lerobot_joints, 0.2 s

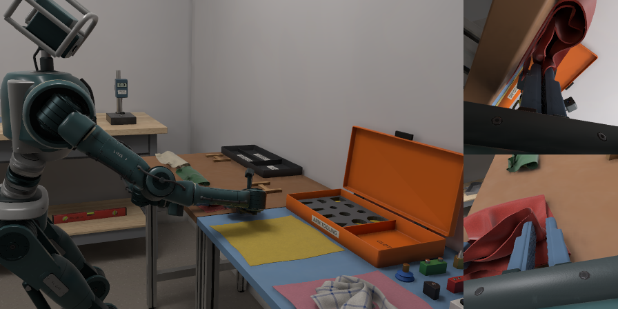R joints 49 16 -21 33 100 -88 80, 584 -130 27, 2 96 -28, 100 -2 0, 14. L joints 45 -4 -95 79 -36 -79 27, 488 -139 28, 97 -15 -17, 21 32 92, 3. Torso joints 365. Base. Camera -1 -1504 526, 38 90 -23, 92 -38 3
{"right_j1.pos": 48.8, "right_j2.pos": 16.1, "right_j3.pos": -20.8, "right_j4.pos": 33.5, "right_j5.pos": 100.1, "right_j6.pos": -88.2, "right_j7.pos": 79.7, "right_grip.pos": 13, "left_j1.pos": 44.6, "left_j2.pos": -4.2, "left_j3.pos": -94.9, "left_j4.pos": 79.1, "left_j5.pos": -36.4, "left_j6.pos": -78.9, "left_j7.pos": 26.9, "left_grip.pos": 2, "t1.pos": 364.9, "forward.pos": 0.0, "left.pos": 0.0, "turn_left.pos": 0.0}

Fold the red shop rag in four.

{"right_j1.pos": 49.5, "right_j2.pos": 16.9, "right_j3.pos": -20.4, "right_j4.pos": 31.5, "right_j5.pos": 100.2, "right_j6.pos": -89.6, "right_j7.pos": 78.4, "right_grip.pos": 13, "left_j1.pos": 44.6, "left_j2.pos": -4.2, "left_j3.pos": -94.9, "left_j4.pos": 79.1, "left_j5.pos": -36.4, "left_j6.pos": -78.9, "left_j7.pos": 26.9, "left_grip.pos": 0, "t1.pos": 364.9, "forward.pos": 0.1, "left.pos": 0.0, "turn_left.pos": 0.0}
